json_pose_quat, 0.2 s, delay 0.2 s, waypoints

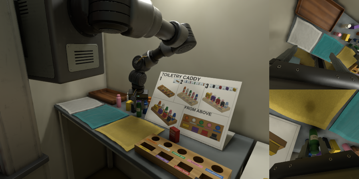R 510 -108 858, 32 13 -94, -38 92 0, 31. L 513 273 1113, 0 0 -100, 0 -100 0, 110. Camera -291 -528 1219, 84 47 -27, 49 -87 -1
{"right": {"position": [0.510, -0.108, 0.858], "rotation": [0.171, -0.193, 0.966, 0.032], "gripper": 0.031}, "left": {"position": [0.513, 0.273, 1.113], "rotation": [0.000, -1.000, 0.000, 0.000], "gripper": 0.110}}

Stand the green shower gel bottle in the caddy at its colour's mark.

{"right": {"position": [0.501, -0.113, 0.908], "rotation": [0.167, -0.188, 0.967, 0.033], "gripper": 0.028}, "left": {"position": [0.513, 0.274, 1.112]}}
